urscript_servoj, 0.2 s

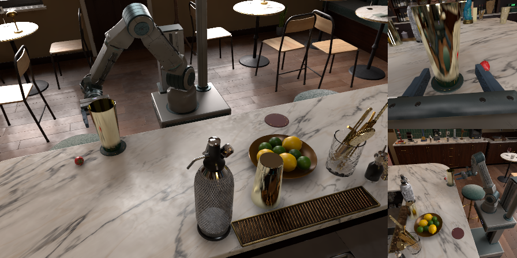R joints 46 30 -42 125 -83 -99 -148, 339 -376 80, 99 9 -14, 9 -100 0, 83. Torso joints 569. Camera 1311 -279 706, -77 20 -60, 28 96 -4
servoj([0.8048, 0.5214, -0.7311, 2.1879, -1.4513, -1.7284, -2.5768])
rq_move(62)
set_torso([0.569])

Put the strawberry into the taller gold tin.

servoj([0.7807, 0.5288, -0.7969, 2.0422, -1.5862, -1.6182, -2.4495])
rq_move(72)
